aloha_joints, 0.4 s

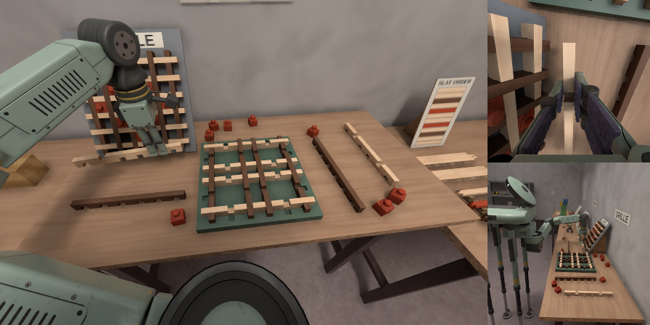R joints -79 108 71 104 67 103 53, 637 177 76, 0 0 -100, -99 -12 0, 13. Torso joints 506. Base. Head -7 47. Camera 235 -10 416, 68 -8 -73, -12 -99 0
[-1.385, 1.886, 1.235, 1.823, 1.173, 1.798, 0.916, 0.11, 0.506, 0.000, 0.000, 0.000, -0.123, 0.819]

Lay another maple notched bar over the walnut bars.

[-1.220, 1.957, 1.209, 1.923, 1.080, 1.750, 0.683, 0.05, 0.506, 0.000, 0.000, 0.000, -0.125, 0.819]
